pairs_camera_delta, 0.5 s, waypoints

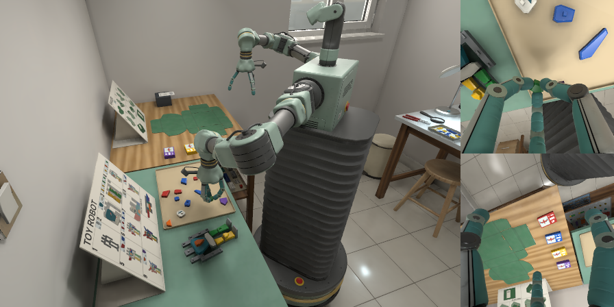R 79 -342 1357, 2 85 53, -55 45 -70, 142, tips 0 -82 147, 71 41 147, -71 41 147. L -73 164 990, 0 85 53, -52 -45 73, 12, tips 0 13 147, 13 -8 146, -12 -7 146. Base. Camera 748, -1 -84 -54

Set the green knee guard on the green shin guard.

R: position x=+0 y=+0 z=+0 rotation rx=+0.0 ry=+0.0 rz=+0.1 | L: position x=+36 y=+78 z=-72 rotation rx=+0.1 ry=+24.0 rz=+15.3 grip=-12 thumb thumb_x=+0 thumb_y=-4 thumb_z=-2 index index_x=-5 index_y=+4 index_z=-3 middle middle_x=+5 middle_y=+3 middle_z=-3 | base forward=+0 left=+0 turn_left=+0.0
